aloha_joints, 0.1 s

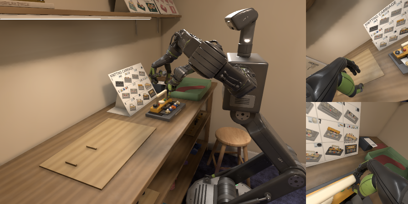R joints 74 47 -83 123 43 -111 135, 456 -227 81, 20 10 -98, 46 -89 0, 21, tips 15 29 124, 24 64 125, 6 66 125, -10 41 58, -22 41 53. L joints 137 57 -104 128 92 -82 70, 393 191 304, -1 0 -100, -100 1 1, 31, tips 15 -23 124, 24 -69 125, 6 -70 125, -10 -40 66, -21 -39 60. Torso joints 369. Base. Camera 149 1107 574, 28 -89 -37, -96 -29 -1
[2.397, 0.991, -1.820, 2.236, 1.598, -1.430, 1.225, 0.33, 0.015, -0.023, 0.124, 0.024, -0.069, 0.125, 0.006, -0.070, 0.125, -0.010, -0.040, 0.066, -0.021, -0.039, 0.060, 1.285, 0.824, -1.454, 2.152, 0.748, -1.930, 2.362, 0.22, 0.015, 0.029, 0.124, 0.024, 0.064, 0.125, 0.006, 0.066, 0.125, -0.010, 0.041, 0.058, -0.022, 0.041, 0.053, 0.369, 0.000, 0.000, 0.000]

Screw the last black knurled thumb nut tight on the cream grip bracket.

[2.396, 0.991, -1.820, 2.236, 1.598, -1.430, 1.224, 0.33, 0.015, -0.023, 0.124, 0.024, -0.069, 0.125, 0.006, -0.070, 0.124, -0.010, -0.040, 0.066, -0.021, -0.039, 0.060, 1.286, 0.826, -1.453, 2.155, 0.751, -1.932, 2.360, 0.22, 0.015, 0.028, 0.124, 0.024, 0.065, 0.125, 0.006, 0.067, 0.125, -0.010, 0.041, 0.058, -0.022, 0.041, 0.053, 0.369, 0.000, 0.000, 0.000]
